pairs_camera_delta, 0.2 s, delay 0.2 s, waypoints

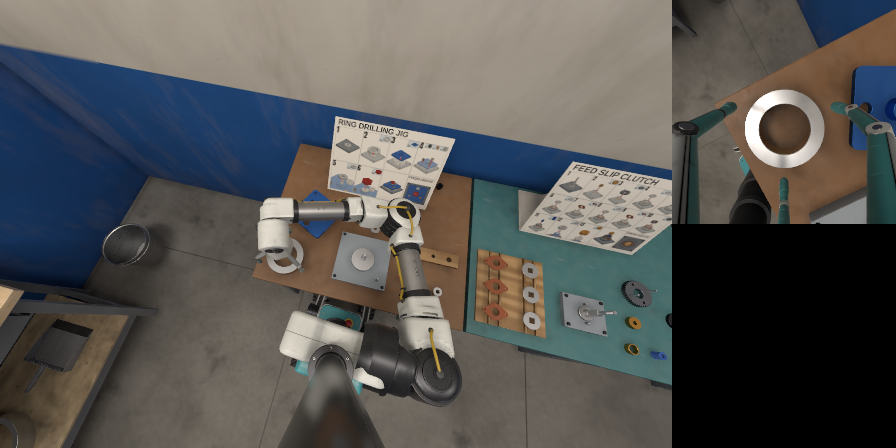R -192 110 918, -11 26 96, 94 -28 19, 159, tips 0 -86 200, 74 43 200, -74 43 200. Base. Camera 953, 0 -36 -93

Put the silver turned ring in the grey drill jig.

position x=-5 y=+10 z=+38 rotation rx=-5.5 ry=+5.7 rz=-1.7 grip=+1 thumb thumb_x=+0 thumb_y=+0 thumb_z=+0 index index_x=+0 index_y=+0 index_z=+0 middle middle_x=+0 middle_y=+0 middle_z=+0 | base forward=+0 left=+0 turn_left=+0.0
